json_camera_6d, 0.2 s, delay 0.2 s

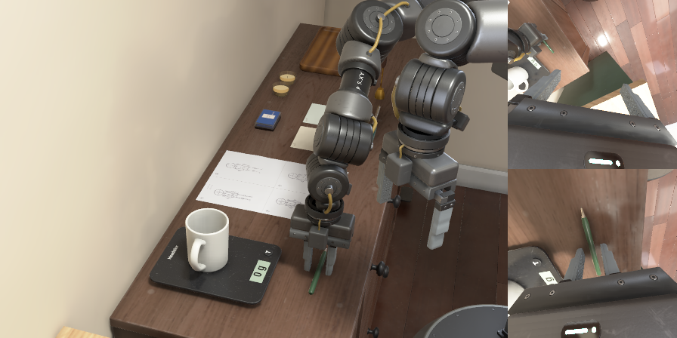R 123 184 1376, -2 83 56, 96 18 -23, 30. L 228 70 1063, -1 83 56, 47 50 -73, 110. Camera 945, 2 -83 -56
{"right": {"position": [0.123, 0.184, 1.376], "rotation": [0.295, -0.534, 0.792, 0.955, 0.181, -0.234], "gripper": 0.030}, "left": {"position": [0.228, 0.070, 1.063], "rotation": [0.883, -0.254, 0.395, 0.469, 0.504, -0.726], "gripper": 0.110}}

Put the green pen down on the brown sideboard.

{"right": {"position": [0.140, 0.118, 1.354], "rotation": [0.294, -0.535, 0.792, 0.956, 0.181, -0.232], "gripper": 0.076}, "left": {"position": [0.228, 0.069, 1.063], "rotation": [0.883, -0.253, 0.395, 0.469, 0.504, -0.726], "gripper": 0.110}}
